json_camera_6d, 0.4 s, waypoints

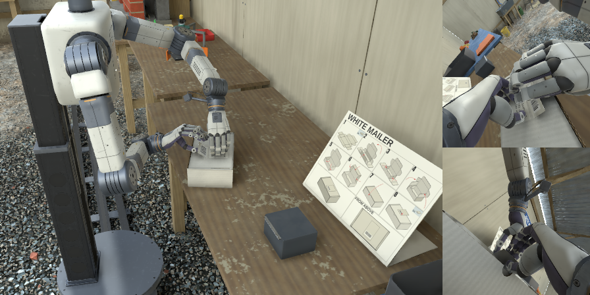R -69 -17 1514, 91 42 -1, 38 -84 -39, 40, tips 15 17 124, 21 72 125, 4 72 125, -13 73 121, -28 75 110. L -27 6 1521, 0 86 51, -9 -51 85, 32, tips 15 -23 124, 21 -69 125, 4 -69 125, -12 -71 122, -27 -73 109. Base. Camera 883, 1 -86 -52
{"right": {"position": [-0.069, -0.017, 1.514], "rotation": [0.168, -0.353, 0.920, 0.383, -0.837, -0.391], "gripper": 0.040, "thumb": [0.015, 0.017, 0.124], "index": [0.021, 0.072, 0.125], "middle": [0.004, 0.072, 0.125], "ring": [-0.013, 0.073, 0.121], "little": [-0.028, 0.075, 0.110]}, "left": {"position": [-0.027, 0.006, 1.521], "rotation": [-0.996, 0.046, -0.083, -0.095, -0.513, 0.853], "gripper": 0.032, "thumb": [0.015, -0.023, 0.124], "index": [0.021, -0.069, 0.125], "middle": [0.004, -0.069, 0.125], "ring": [-0.012, -0.071, 0.122], "little": [-0.027, -0.073, 0.109]}, "base": [0.000, 0.000, 0.000]}

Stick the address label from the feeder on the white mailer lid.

{"right": {"position": [-0.078, -0.015, 1.515], "rotation": [0.167, -0.351, 0.921, 0.384, -0.838, -0.388], "gripper": 0.041, "thumb": [0.013, 0.017, 0.124], "index": [0.021, 0.072, 0.125], "middle": [0.004, 0.072, 0.125], "ring": [-0.013, 0.073, 0.121], "little": [-0.028, 0.075, 0.109]}, "left": {"position": [-0.027, 0.015, 1.528], "rotation": [-0.996, 0.042, -0.085, -0.094, -0.515, 0.852], "gripper": 0.033, "thumb": [0.015, -0.023, 0.124], "index": [0.021, -0.071, 0.126], "middle": [0.004, -0.072, 0.126], "ring": [-0.012, -0.071, 0.121], "little": [-0.027, -0.073, 0.109]}, "base": [0.000, 0.000, 0.000]}
